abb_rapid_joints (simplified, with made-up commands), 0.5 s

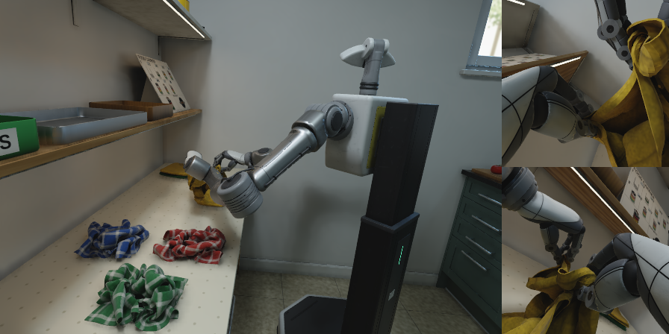R joints 71 -2 -97 87 -14 -75 105, 540 326 953, 56 31 -77, 66 38 64, 2, tips 18 49 132, 24 67 137, 6 66 135, -12 58 131. L joints -4 59 -15 110 23 -3 15, 622 422 953, 73 -11 -67, -56 47 -68, 0, tips 17 -43 136, 26 -56 136, 8 -56 138, -12 -51 132. Torso joints 750. Base. Camera -473 1036 1313, 72 -64 -26, -65 -75 7
T_ROB_R: MoveAbsJ [71.2,-1.7,-97.0,86.6,-13.9,-75.0,105.2], v10, fine, tool0;
T_ROB_R: g_MoveTo 1.5;
T_ROB_R: Set_thumb [18.4,48.8,132.0];
T_ROB_R: Set_index [24.2,66.8,137.2];
T_ROB_R: Set_middle [6.3,66.3,134.9];
T_ROB_R: Set_ring [-11.5,58.1,131.1];
T_ROB_L: MoveAbsJ [-3.6,59.5,-14.7,110.0,23.0,-2.8,15.3], v10, fine, tool0;
T_ROB_L: g_MoveTo 0.0;
T_ROB_L: Set_thumb [17.1,-42.5,135.8];
T_ROB_L: Set_index [26.1,-56.4,136.0];
T_ROB_L: Set_middle [7.6,-56.1,137.7];
T_ROB_L: Set_ring [-11.6,-51.2,131.6];
Set_torso [750.5];
Set_base [0.0,0.0,0.0];

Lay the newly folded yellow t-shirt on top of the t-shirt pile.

T_ROB_R: MoveAbsJ [71.9,3.1,-96.2,85.2,-2.3,-63.8,100.6], v150, fine, tool0;
T_ROB_R: g_MoveTo 0.0;
T_ROB_R: Set_thumb [22.5,79.0,114.9];
T_ROB_R: Set_index [21.2,36.7,124.2];
T_ROB_R: Set_middle [6.1,56.4,130.5];
T_ROB_L: MoveAbsJ [7.8,58.2,-24.3,106.7,26.2,-17.8,18.9], v150, fine, tool0;
T_ROB_L: Set_thumb [22.7,-86.4,112.4];
T_ROB_L: Set_index [19.4,-34.0,124.4];
T_ROB_L: Set_middle [5.1,-39.3,128.1];
T_ROB_L: Set_ring [-11.6,-51.6,131.2];
Set_base [-0.2,0.0,0.0];
